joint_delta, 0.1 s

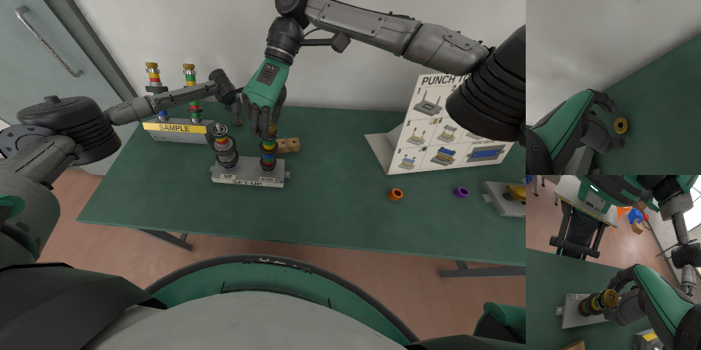R joints 95 11 -90 69 127 -95 -94, 422 42 219, 0 -1 -100, -90 44 0, 31, tips 14 22 124, 24 68 126, 7 68 126, -10 40 66, -22 39 59. L joints 72 33 -84 69 42 -57 62, 653 195 44, 0 0 -100, -98 -21 0, 50, tips 15 -14 124, 24 -79 125, 6 -79 125, -10 -40 66, -21 -39 59. Torso joints 304. Base. Head 8 55. Camera 99 10 524, 52 8 -85, 14 -99 -1

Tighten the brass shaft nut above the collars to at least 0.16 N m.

R506604492635486677728483t503518496i499495499m499494497r500500497l501500498 L500500500501500499501501t500501500i500500500m500500500r500500500l500500499
